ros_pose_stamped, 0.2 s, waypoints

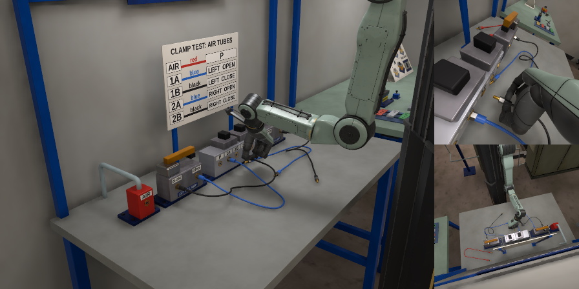R 413 -278 53, 28 5 -96, -62 -76 -22, 0, tips 22 43 128, 26 68 130, 8 54 76, -14 51 68. Base. Camera 407 1104 689, 9 -92 -38, -100 -8 -2
pose: {position: {x: 0.4134, y: -0.2781, z: 0.0526}, orientation: {x: -0.929, y: 0.341, z: -0.126, w: 0.071}}
gripper: {position: 0.0000}
thumb: {thumb_x: 0.0224, thumb_y: 0.0425, thumb_z: 0.1278}
index: {index_x: 0.0255, index_y: 0.0678, index_z: 0.1303}
middle: {middle_x: 0.0080, middle_y: 0.0537, middle_z: 0.0756}
ring: {ring_x: -0.0136, ring_y: 0.0514, ring_z: 0.0676}
base: {forward: 0.0000, left: 0.0000, turn_left: 0.000}

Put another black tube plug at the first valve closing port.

pose: {position: {x: 0.4260, y: -0.2869, z: 0.0517}, orientation: {x: -0.930, y: 0.339, z: -0.125, w: 0.069}}
gripper: {position: 0.0005}
thumb: {thumb_x: 0.0236, thumb_y: 0.0564, thumb_z: 0.1211}
index: {index_x: 0.0270, index_y: 0.0543, index_z: 0.1225}
middle: {middle_x: 0.0080, middle_y: 0.0532, middle_z: 0.0763}
ring: {ring_x: -0.0135, ring_y: 0.0514, ring_z: 0.0676}
